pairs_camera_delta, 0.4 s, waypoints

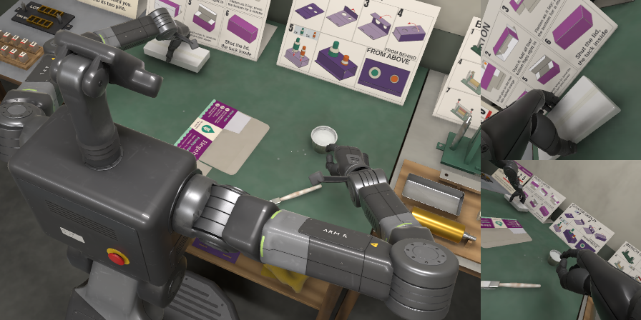R 227 33 1254, -12 38 92, 7 -92 39, 0, tips 32 78 95, 29 110 121, 5 40 64, -10 38 59, -22 37 54. L -208 -356 1665, -24 47 85, -45 72 -53, 79, tips 17 -2 125, 21 -95 126, 4 -96 126, -12 -96 122, -28 -93 108. Base. Camera 1976, 1 -59 -81

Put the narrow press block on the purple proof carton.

R: position x=+0 y=+0 z=+0 rotation rx=+0.1 ry=+0.0 rz=+0.0 thumb thumb_x=+0 thumb_y=+0 thumb_z=+1 index index_x=+0 index_y=+0 index_z=+0 middle middle_x=+0 middle_y=+0 middle_z=+0 ring ring_x=+0 ring_y=+0 ring_z=+0 little little_x=+0 little_y=+0 little_z=+0 | L: position x=+9 y=+5 z=-54 rotation rx=-0.1 ry=+6.1 rz=+8.6 grip=-15 thumb thumb_x=+0 thumb_y=-41 thumb_z=-6 index index_x=-1 index_y=+24 index_z=+0 middle middle_x=+0 middle_y=+10 middle_z=+0 ring ring_x=+1 ring_y=+6 ring_z=+1 little little_x=+0 little_y=+0 little_z=+0 | base forward=+0 left=+0 turn_left=+0.0
